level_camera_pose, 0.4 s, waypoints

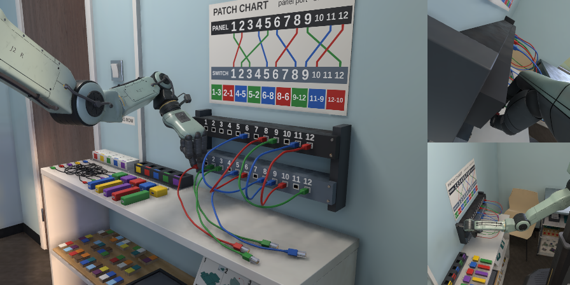R -52 282 1071, 12 99 8, 64 -2 -77, 2, tips 18 41 149, 21 69 151, 8 54 79, -14 51 69. Base. Camera 411, 0 20 98, 100 0 0
R487570518512599508564498423002t500500500i500500500m500500500r500500500 B500500500

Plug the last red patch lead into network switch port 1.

R488571519512599508564498423000t502509498i501491498
